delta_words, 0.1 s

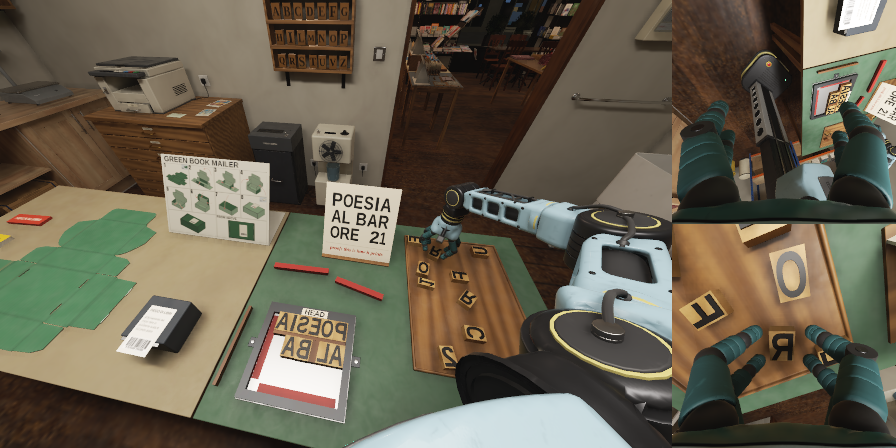R 340 591 486, -1 100 -1, -82 0 58, 43, tips 18 -30 131, 19 30 131, -19 30 131, -19 -30 131. L -474 305 -89, 35 92 16, 28 -27 92, 112, tips 19 66 131, 19 -66 131, -19 -66 131, -19 66 131. Base. Camera 654, 0 70 72, 100 0 0

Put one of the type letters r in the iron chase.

R right 18 down 4 away 17 tipaway 1 cw 1 tipright 1 open 1t500500500i500501500m500501500r500500500 L right 0 tipaway 0 B500500500
